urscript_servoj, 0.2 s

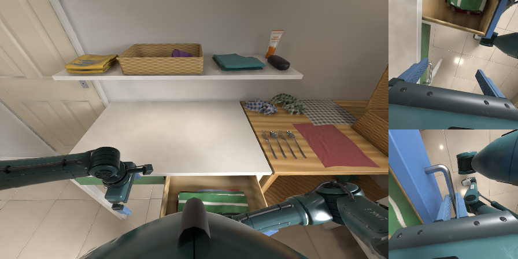R joints 44 30 -108 117 36 -77 10, 189 -81 749, -3 -1 -100, -100 -1 3, 12. L joints 66 62 -94 131 62 -78 -16, 317 219 904, 6 0 -100, -100 -2 -6, 110. Torso joints 470. Base. Head 0 43. Camera 112 0 1403, 73 0 -68, 0 -100 0
servoj([0.7651, 0.5178, -1.8935, 2.0334, 0.6220, -1.3498, 0.1672]) # right
rq_move(227) # right
servoj([1.1571, 1.0765, -1.6433, 2.2896, 1.0741, -1.3655, -0.2752]) # left
rq_move(0) # left
set_torso([0.470])
set_base([0.000, 0.000, 0.0000])
set_head([-0.0004, 0.7503])

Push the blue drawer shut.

servoj([0.7695, 0.5188, -1.8872, 2.0270, 0.6168, -1.3486, 0.1698]) # right
rq_move(234) # right
servoj([1.1572, 1.0763, -1.6432, 2.2886, 1.0746, -1.3652, -0.2760]) # left
set_head([0.0022, 0.7476])
